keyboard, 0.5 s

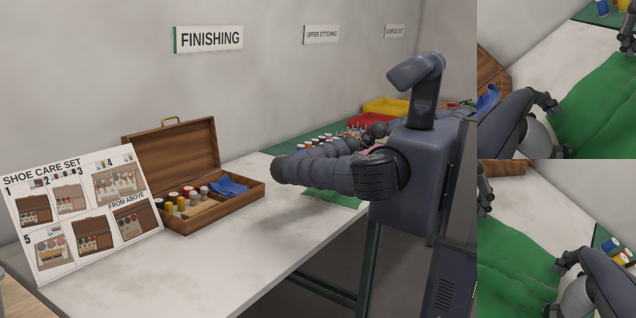R 467 626 1690, -7 100 -6, -85 -3 53, 52, tips 15 13 124, 24 80 125, 6 80 125, -10 41 66, -21 39 60. L 346 627 1532, 4 100 8, 72 3 -69, 53, tips 14 -13 124, 23 -81 125, 6 -80 126, -10 -41 66, -22 -39 59. Base. Camera 680, 1 33 94, 100 -3 0

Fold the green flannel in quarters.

R> a2 r3 L> a1 r3 x1
